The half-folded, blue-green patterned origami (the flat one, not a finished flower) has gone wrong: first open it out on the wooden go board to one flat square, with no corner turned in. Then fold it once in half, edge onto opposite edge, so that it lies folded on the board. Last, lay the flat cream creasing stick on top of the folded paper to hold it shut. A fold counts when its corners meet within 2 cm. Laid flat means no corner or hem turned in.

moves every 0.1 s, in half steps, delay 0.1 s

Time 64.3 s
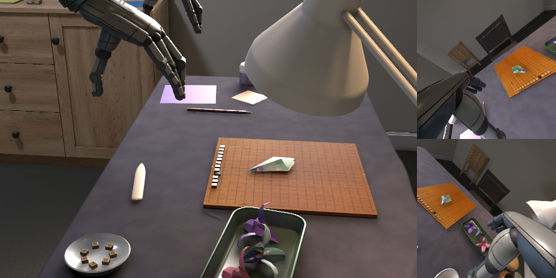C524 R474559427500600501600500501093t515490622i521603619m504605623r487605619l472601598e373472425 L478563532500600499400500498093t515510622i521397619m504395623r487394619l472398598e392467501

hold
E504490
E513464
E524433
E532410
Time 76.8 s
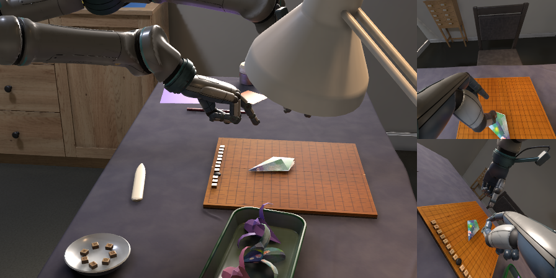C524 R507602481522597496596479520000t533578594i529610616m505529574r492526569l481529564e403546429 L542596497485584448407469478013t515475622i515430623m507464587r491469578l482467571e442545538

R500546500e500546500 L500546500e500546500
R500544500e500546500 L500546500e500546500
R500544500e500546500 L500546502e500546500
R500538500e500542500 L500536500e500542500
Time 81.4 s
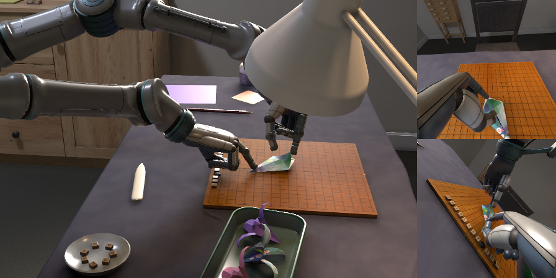C524 R507624479522597495596479519000t533578594i529610616m505529574r492526569l481529564e403564428 L536614494484584448408469478013t515475622i515430623m507464587r491469578l482467571e439556544

hold
Ri501500500
hold
hold
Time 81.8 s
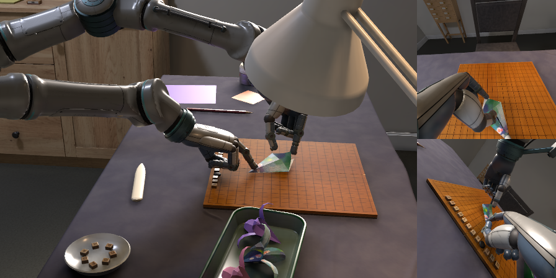C524 R507624479522597495596479519000t533578594i528610615m505529574r492526569l481529564e403564428 L536613494484584448408469478013t515475622i515430623m507464587r491469578l482467571e439556544

hold
L496498498
L492496497
L492496497
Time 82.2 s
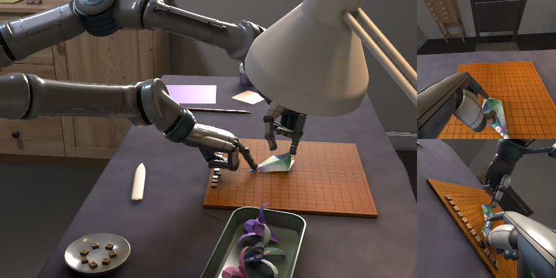C524 R507624479522597495596479519000t533578594i529610615m505529574r492526569l481529564e403564428 L535613493484584448408469478013t515475622i515430623m507464587r491469578l482467571e439556544

L492498497
hold
L500500500
L506502502
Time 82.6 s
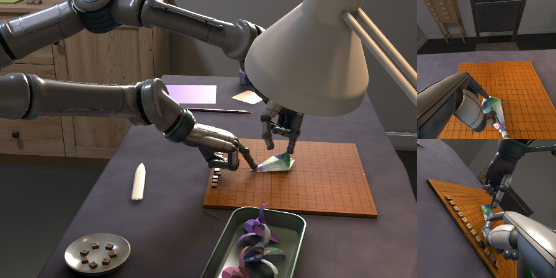C524 R507624479522597495596479519000t533578594i529610615m505529574r492526569l481529564e403564428 L534613493484584448408469478013t515475622i515430623m507464587r491469578l482467571e438555545

L514504505
L517508507
L516512505
L510512505
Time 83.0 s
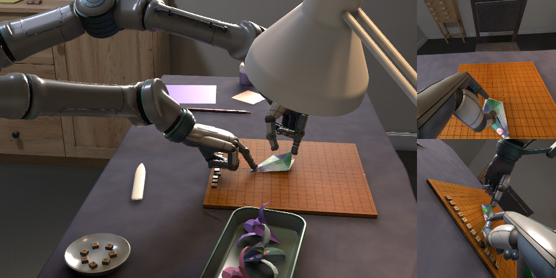C524 R507624479522597495596479519000t533578594i529610615m505529574r492526569l481529564e403564428 L537614494484584448408469478013t515475622i515430623m507464587r491469578l482467571e439557543

L506512502
hold
hold
L500500500
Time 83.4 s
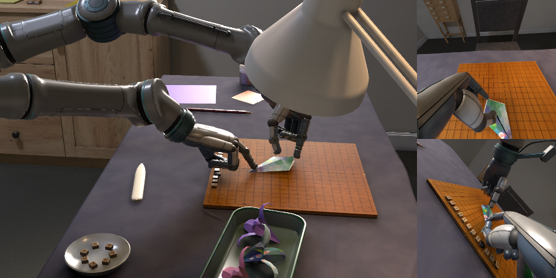C524 R507624479522597495596479519000t533578594i529610615m505529574r492526569l481529564e403564428 L538616495484584448408469478013t515475622i515430623m507464587r491469578l482467571e440559542

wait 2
L504502500
L506504500
L502506500
L498508500
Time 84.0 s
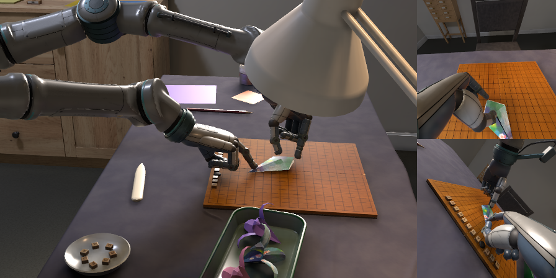C524 R507624479522597495596479519000t533578594i529610615m505529574r492526569l481529564e403564428 L539616495484584448408469478013t515475622i515430623m507464587r491469578l482467571e441560541

L496508500
L494506498
L494504498
L494500498
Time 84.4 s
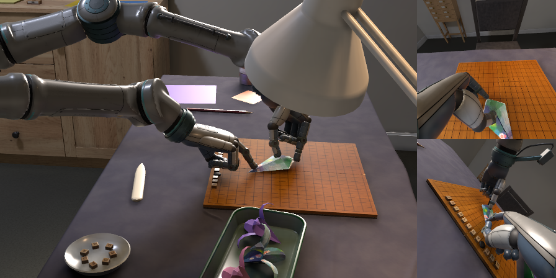C524 R507624479522597495596479519000t533578594i529610615m505529574r492526569l481529564e403564428 L538618495484584448408469478013t515475622i515430623m507464587r491469578l482467571e440559542

L496496500
L498494500
L498492498
L496490498
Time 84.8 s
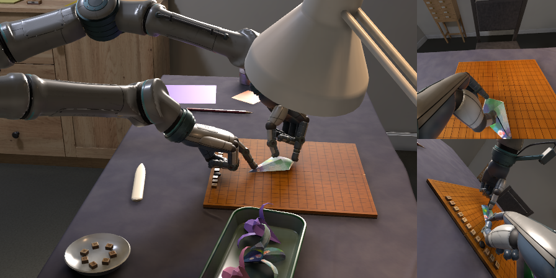C524 R507624479522597495596479519000t533578594i529610615m505529574r492526569l481529564e403564428 L537618494484584448408469478013t515475622i515430623m507464587r491469578l482467571e440558543

L494490498
L494490500
L496494500
hold
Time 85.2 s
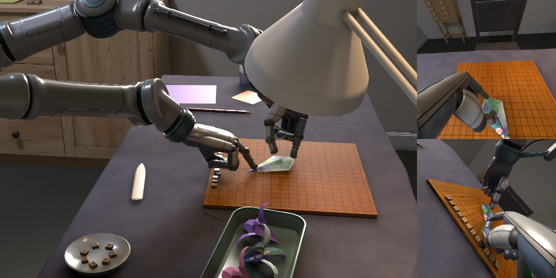C524 R507624479522597495596479519000t533578594i529610615m505529574r492526569l481529564e403564428 L536615494484584448408469478013t515475622i515430623m507464587r491469578l482467571e439557544

hold
L512498503
L521498508
L523504510
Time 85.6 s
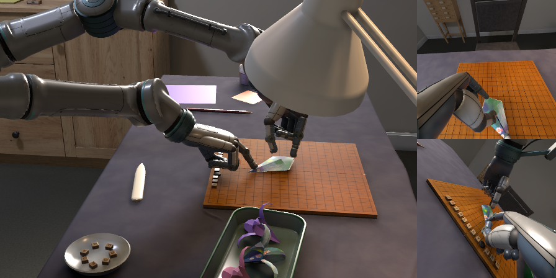C524 R507624479522597495596479519000t533578594i529610615m505529574r492526569l481529564e403564428 L537615494484584448408469478013t515475622i515430623m507464587r491469578l482467571e440557543

L519508508
L514510505
L506510502
hold
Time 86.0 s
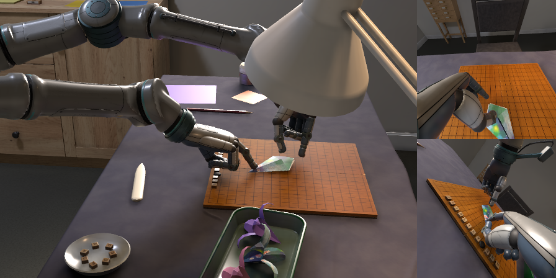C524 R507624479522597495596479519000t533578594i529610615m505529574r492526569l481529564e403564428 L541616496484584448408468478013t515475622i515430623m507464587r491469578l482467571e442562539

hold
hold
hold
L492502497
L484502495
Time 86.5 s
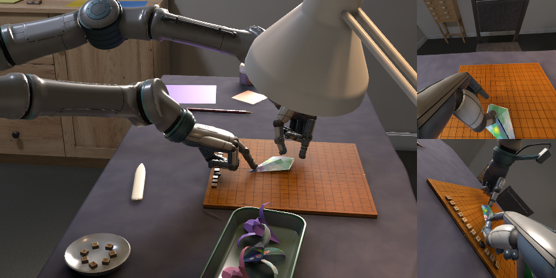C524 R507624479522597495596479519000t533578594i529610615m505529574r492526569l481529564e403564428 L541617496484584448408469478013t515475622i515430623m507464587r491469578l482467571e442562539

L486500497
L492498499
L496500498
L498498498
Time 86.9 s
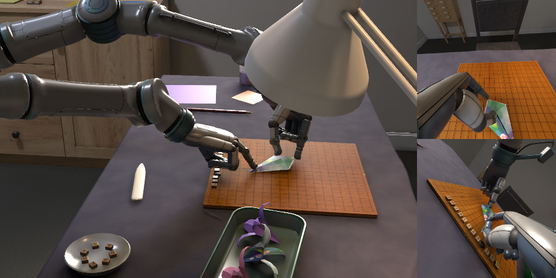C524 R507624479522597495596479519000t533578594i529610615m505529574r492526569l481529564e403564428 L539617495484584448408469478013t515475622i515430623m507464587r491469578l482467571e441559542

L496496498
L496494500e497498508
L494492498e497498510
L494492498
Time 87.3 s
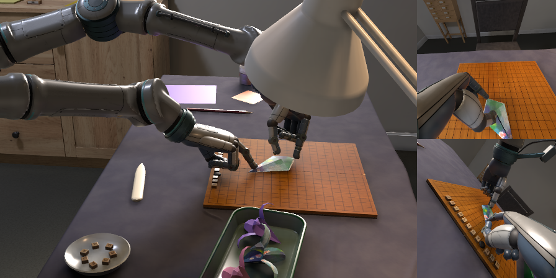C524 R507624479522597495596479519000t533578594i529610615m505529574r492526569l481529564e403564428 L538616495484584448408469478013t515475622i515430623m507464587r491469578l482467571e440559543

L492490497
L492492497
hold
L498500498
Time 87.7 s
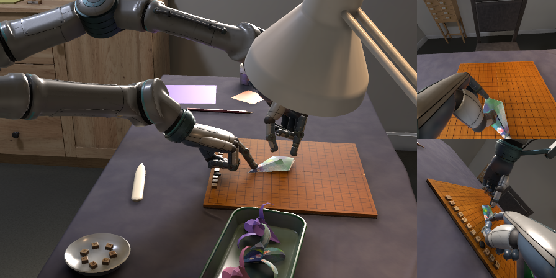C524 R507624479522597495596479519000t533578594i529610615m505529574r492526569l481529564e403564428 L536614494484584448408469478013t515475622i515430623m507464587r491469578l482467571e439557544

hold
L500500500
hold
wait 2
L512502505
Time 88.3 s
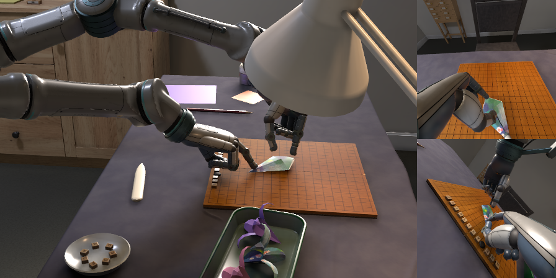C524 R507624479522597495596479519000t533578594i529610615m505529574r492526569l481529564e403564428 L536614494484584448408469478013t515475622i515430623m507464587r491469578l482467571e439557544

L523506510
L521512510
L514514505
L504512500
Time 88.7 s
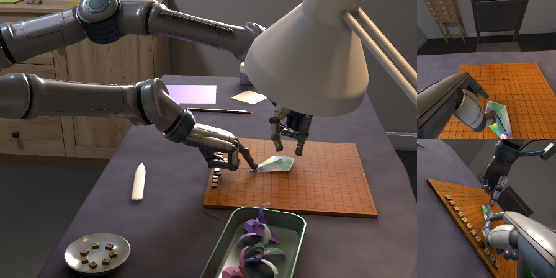C524 R507624479522597495596479519000t533578594i529610615m505529574r492526569l481529564e403564428 L539615496484584448408468478013t515475622i515430623m507464587r491469578l482467571e441560541

L496508498
L492506497
L492504497
L494504500
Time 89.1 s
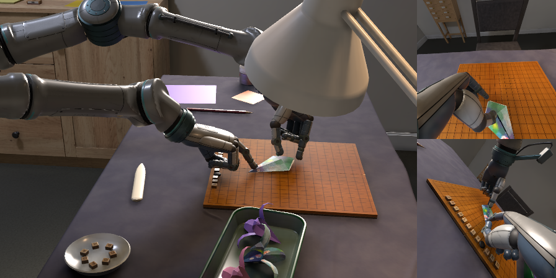C524 R507624479522597495596479519000t533578594i529610615m505529574r492526569l481529564e403564428 L539617495484584448408469478013t515475622i515430623m507464587r491469578l482467571e441561542

L496504500
hold
hold
hold
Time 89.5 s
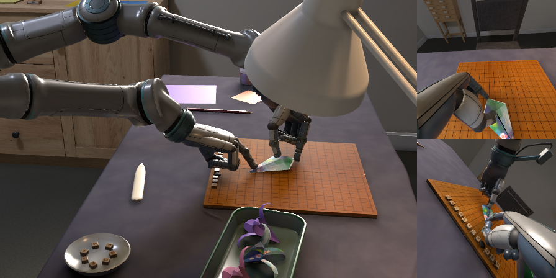C524 R507624479522597495596479519000t533578594i529610615m505529574r492526569l481529564e403564428 L538618495484584448408469478013t515475622i515430623m507464587r491469578l482467571e441560543

L498500498
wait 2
L498498500
L498494500
L498492500
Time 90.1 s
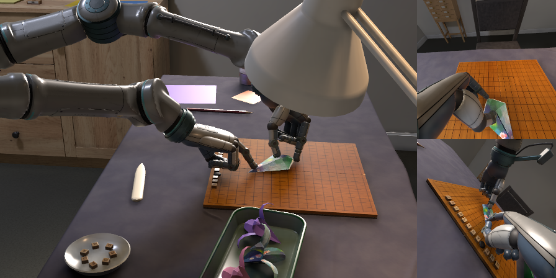C524 R507624479522597495596479519000t533578594i529610615m505529574r492526569l481529564e403564428 L538618495484584448408469478013t515475622i515430623m507464587r491469578l482467571e440560543

L498490500
Ri499499501 L498490500
L496490498
L494492498
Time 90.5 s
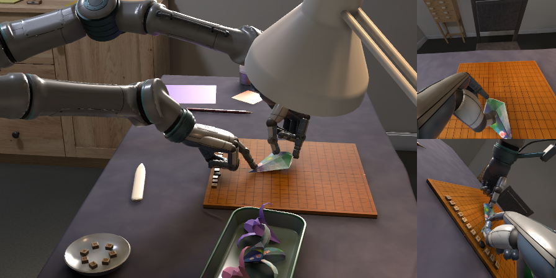C524 R507624479522597495596479519000t533578594i529610616m505529574r492526569l481529564e403564428 L537616495484584448408469478013t515475622i515430623m507464587r491469578l482467571e440558543

L496494498
hold
hold
Ri501500499
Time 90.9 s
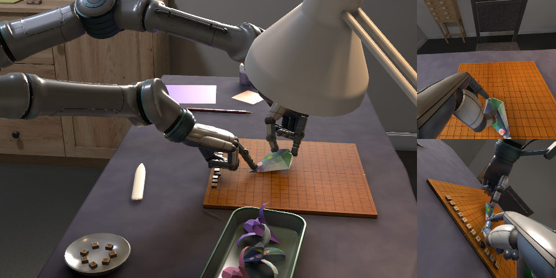C524 R507624479522597495596479519000t533578594i528610616m505529574r492526569l481529564e403564428 L537615494484584448408469478013t515475622i515430623m507464587r491469578l482467571e439557544

hold
L500496500
L500492500
L500488500
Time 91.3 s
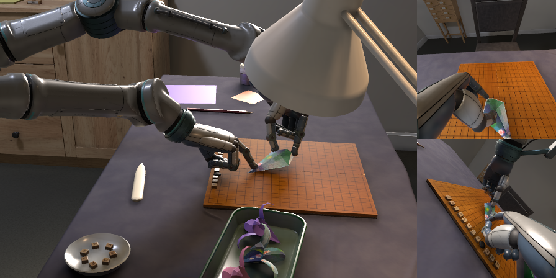C524 R507624479522597495596479519000t533578594i529610615m505529574r492526569l481529564e403564428 L537614494484584448408469478013t515475622i515430623m507464587r491469578l482467571e439557544

L500490500
L500494500
hold
hold
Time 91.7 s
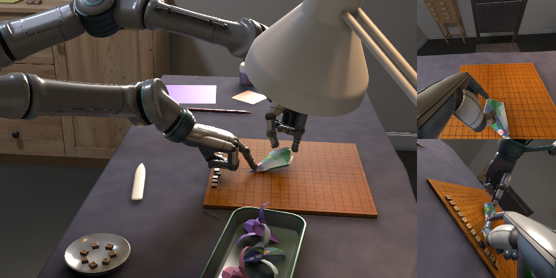C524 R507624479522597495596479519000t533578594i529610615m505529574r492526569l481529564e403564428 L537612494484584448408469478013t515475622i515430623m507464587r491469578l482467571e439557544

hold
L500498500
L502494500
L506494502
L510500505
L510506503
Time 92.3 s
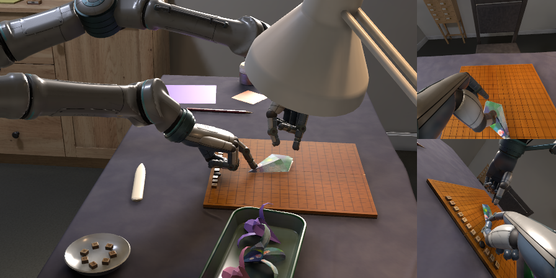C524 R507624479522597495596479519000t533578594i529610615m505529574r492526569l481529564e403564428 L537611495484584448408469478013t515475622i515430623m507464587r491469578l482467571e439557543

L508508501
L506504500
L502502500
hold
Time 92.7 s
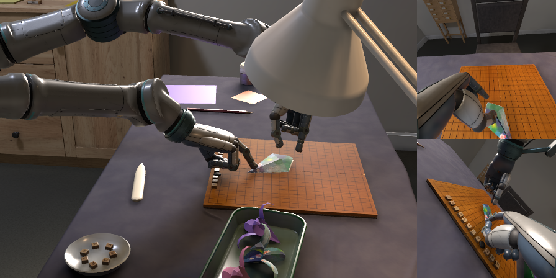C524 R507624479522597495596479519000t533578594i529610615m505529574r492526569l481529564e403564428 L539613495484584448408468478013t515475622i515430623m507464587r491469578l482467571e440559541

hold
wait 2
L504510506
L505522510
L502526506
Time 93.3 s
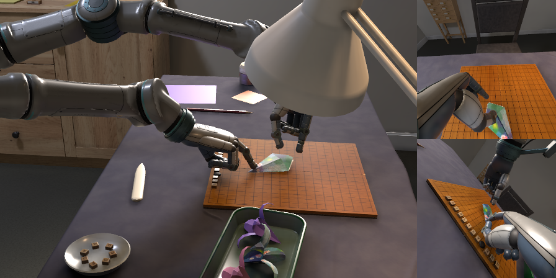C524 R507624479522597495596479519000t533578594i529610615m505529574r492526569l481529564e403564428 L539613496484584448408469478013t515475622i515430623m507464587r491469578l482467571e441559541

L496522500
L492510497
L490502497
L492502497
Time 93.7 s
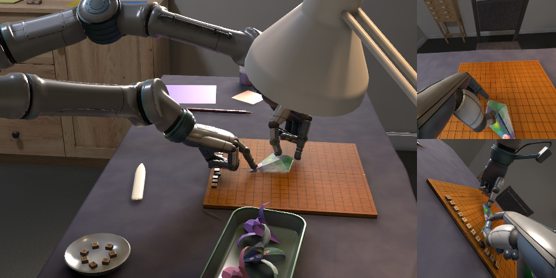C524 R507624479522597495596479519000t533578594i529610615m505529574r492526569l481529564e403564428 L538618496484584448408469478013t515475622i515430623m507464587r491469578l482467571e441560542

L496502498
L498498498
L498494500
L498492500
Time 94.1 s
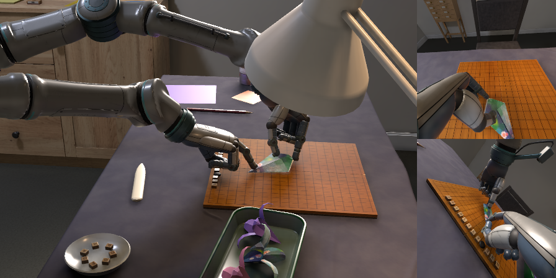C524 R507624479522597495596479519000t533578594i529610615m505529574r492526569l481529564e403564428 L538618495484584448408469478013t515475622i515430623m507464587r491469578l482467571e440559543

L500492500
L498490500
L498486498
L496486498
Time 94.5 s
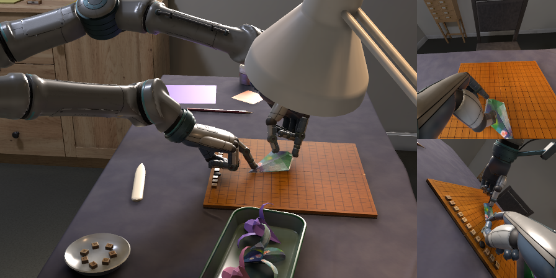C524 R507624479522597495596479519000t533578594i529610615m505529574r492526569l481529564e403564428 L537616496484584448408469478013t515475622i515430623m507464587r491469578l482467571e440558544

L496486498
hold
hold
hold
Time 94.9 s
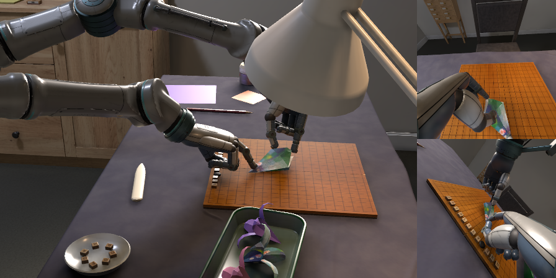C524 R507624479522597495596479519000t533578594i529610615m505529574r492526569l481529564e403564428 L536613495484584448408469478013t515475622i515430623m507464587r491469578l482467571e439556544

L498492498
L494484496
L490482495
L490484495e495494510
L494490498
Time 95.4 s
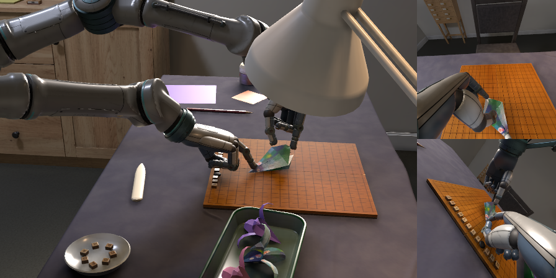C524 R507624479522597495596479519000t533578594i529610615m505529574r492526569l481529564e403564428 L536611495484584448408469478013t515475622i515430623m507464587r491469578l482467571e438555545

hold
hold
hold
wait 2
L496492496
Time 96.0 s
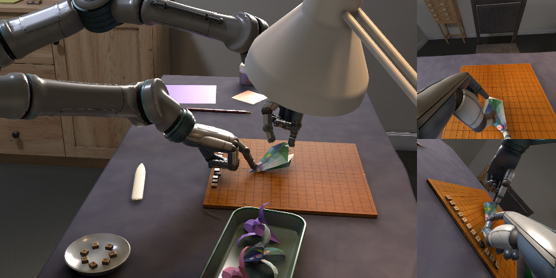C524 R507624479522597495596479519000t533578594i529610615m505529574r492526569l481529564e403564428 L535609494484584448408469478013t515475622i515430623m507464587r491469578l482467571e438554546

L491484493
L485480493
L484484495
L490490497
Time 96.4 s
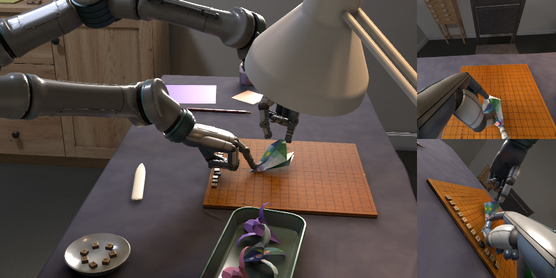C524 R507624479522597495596479519000t533578594i529610615m505529574r492526569l481529564e403564428 L533607493484584448408469478013t515475622i515430623m507464587r491469578l482467571e437552547

hold
hold
Ri500500501
hold
L500502498
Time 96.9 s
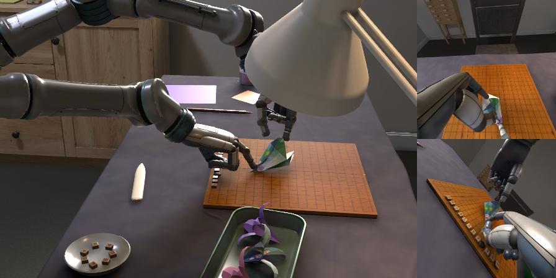C524 R507624479522597495596479519000t533578594i529610615m505529574r492526569l481529564e403564428 L531605493484584448408469478013t515475622i515430623m507464587r491469578l482467571e436551547

Ri499500500 L500506498
L500508498
L498508500
L498506500
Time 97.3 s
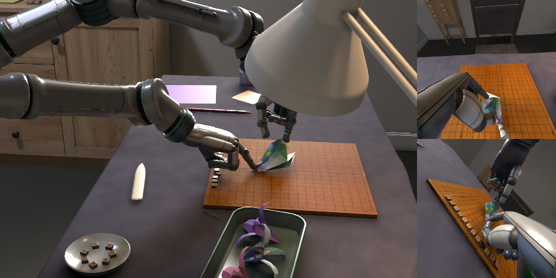C524 R507624479522597495596479519000t533578594i529610616m505529574r492526569l481529564e403564428 L531606492484584448408469478013t515475622i515430623m507464587r491469578l482467571e436551547

L498504500
L500504498
Ri501500500
hold
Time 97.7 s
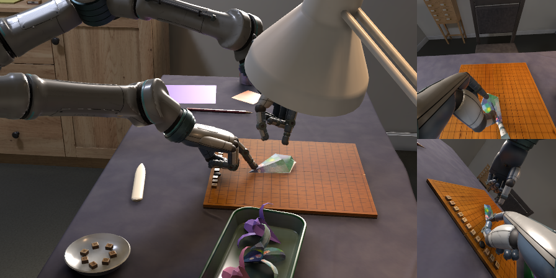C524 R507624479522597495596479519000t533578594i528611616m505529574r492526569l481529564e403564428 L531607492484584448408469478013t515475622i515430623m507464587r491469578l482467571e436551547

hold
hold
hold
L508506505502496496500t500498500i500503499
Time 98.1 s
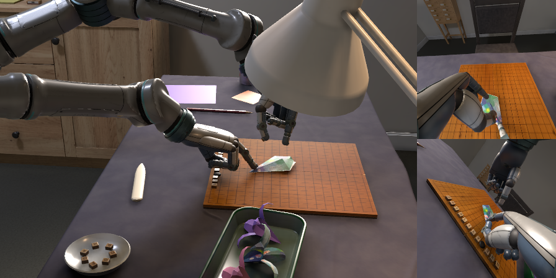C524 R507624479522597495596479519000t533578594i529611616m505529574r492526569l481529564e403564428 L531607492484584448408469478013t515475622i515430623m507464587r491469578l482467571e436551547

L517514507503492490500t500497499i500507499l501500500
L523516508503492488500t501487497i502516497m500501497r500501497l501501498
L523516508503492490500t500496499i500501500m499500500r500500499l501500500
L523516508503492490500t501486496i502510497m500501497r500501497l501500498
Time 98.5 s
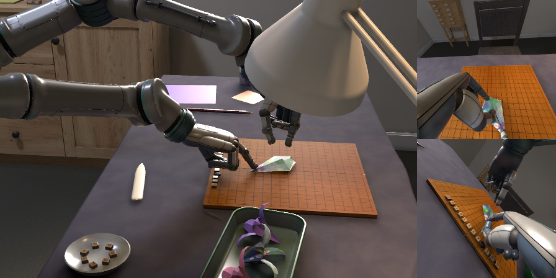C524 R507624479522597495596479519000t533578594i529611616m505529574r492526569l481529564e403564428 L535610493491585449407474474004t515470621i516438622m507464586r491469578l482468570e437551547

L521516508503494490500t500500501i500496501m500499501r500500501l500500501
L516516505502496494500t501490497i501509498m500501498r500501497l501500498
L508518505t499505502i498492502m500499502r500500501l500500502
L506518502t499509502i499492501l500499502
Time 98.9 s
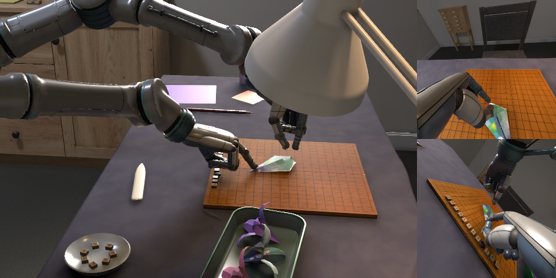C524 R507624479522597495596479519000t533578594i529611616m505529574r492526569l481529564e403564428 L539613495498587450407480469000t516462619i517442621m506464585r492469577l482468569e438553545

L506514502t499510503
L504510502
Lt500502501
L500500500
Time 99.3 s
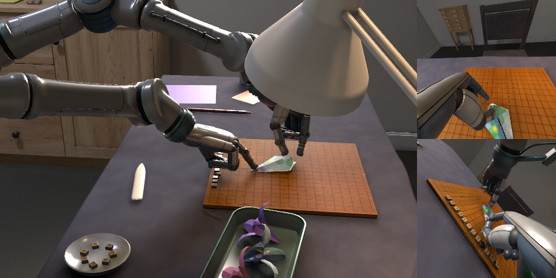C524 R507624479522597495596479519000t533578594i529611616m505529574r492526569l481529564e403564428 L540616495498587450407480469006t515470621i516434622m506464587r492469578l481468571e438554544

hold
hold
L500502500498498504500
L500504498497498508500
L500506498497498510500
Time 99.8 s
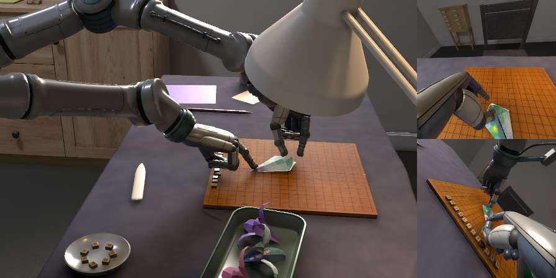C524 R507624479522597495596479519000t533578594i529611616m505529574r492526569l481529564e403564428 L540617495498586450407479468007t515471622i516434622m506464587r492469578l481468571e439555544

L498506498497498510500t500498500
L496504500497498508500
L496502500t500497500
L496498500
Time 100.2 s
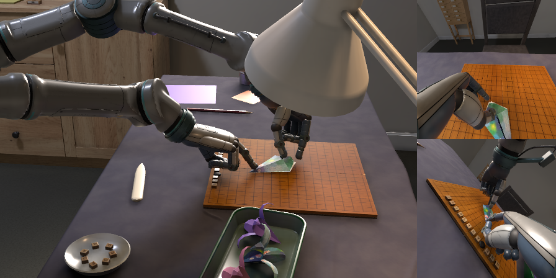C524 R507624479522597495596479519000t533578594i529611616m505529574r492526569l481529564e403564428 L540618495492585448410472468006t515470622i516434622m506464587r492469578l481468571e440557542

L496496498t500497500i500504500
L496496498t500496499i500499500l501500500
L496496498t500498500
Li500503500
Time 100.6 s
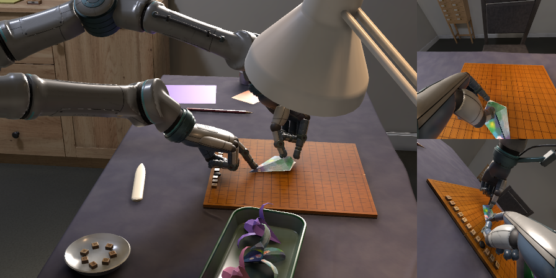C524 R507624479522597495596479519000t533578594i529611616m505529574r492526569l481529564e403564428 L539617495492585448410472468002t515466622i516436623m506464587r492469578l482468571e439556543

Lt500497499
Lt501490496i501512497m500501497r500501497l501501497
Lt500498500i500502500m499500500r499500500l500500501
Lt500504501m500500501r500499500
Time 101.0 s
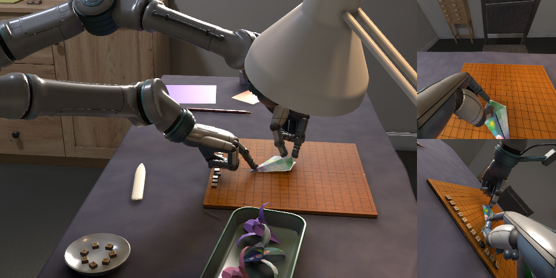C524 R507624479522597495596479519000t533578594i529611616m505529574r492526569l481529564e403564428 L539617495492585448410472468000t515462621i516440622m506464586r492469578l482468570e439555543

Li499496501r500499501l500499502
Lt500506501i500496501
L502502500
L504504502i500498500
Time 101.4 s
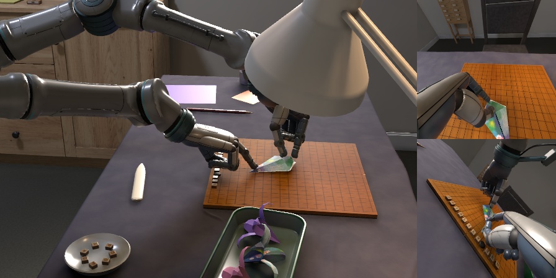C524 R507624479522597495596479519000t533578594i529611616m505529574r492526569l481529564e403564428 L539617495492585448410472468000t515466622i516439622m506464587r492468578l482468571e439555543

L506504502
L506502502
L504504500
L500504498
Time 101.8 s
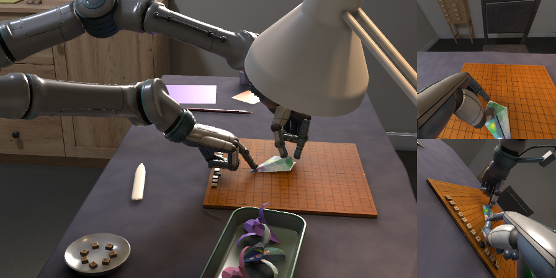C524 R507624479522597495596479519000t533578594i529611616m505529574r492526569l481529564e403564428 L540617495492585448410472468003t515468622i516437622m506464587r492468578l482468571e440557542

L496502498
L496500498
L494498500
L494498498
